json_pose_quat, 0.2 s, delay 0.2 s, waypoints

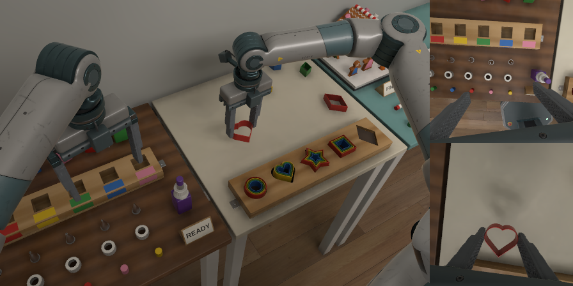R 618 -205 82, 1 0 -100, -16 -99 0, 66. L 593 195 253, 0 0 -100, 0 -100 0, 128. Base. Camera 147 314 865, 47 -42 -78, -65 -76 2
{"right": {"position": [0.618, -0.205, 0.082], "rotation": [0.001, 0.997, -0.082, 0.006], "gripper": 0.066}, "left": {"position": [0.593, 0.195, 0.253], "rotation": [0.000, 1.000, 0.000, -0.001], "gripper": 0.128}, "base": [0.000, 0.000, 0.000]}

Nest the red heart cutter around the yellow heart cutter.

{"right": {"position": [0.553, -0.209, 0.083], "rotation": [0.001, 0.997, -0.077, 0.001], "gripper": 0.063}, "base": [0.000, 0.000, 0.001]}
